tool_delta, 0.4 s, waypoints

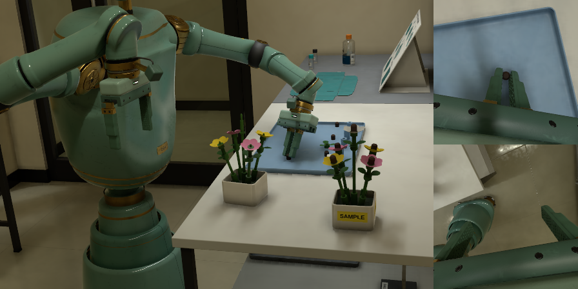R -202 374 1185, 0 100 0, -42 0 -91, 110. L 165 632 1697, -33 86 -38, -74 1 67, 12. Base. Camera 1457, -3 33 94, 100 8 0

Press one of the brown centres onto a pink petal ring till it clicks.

R500500500 L637456447507491477488 B500500500
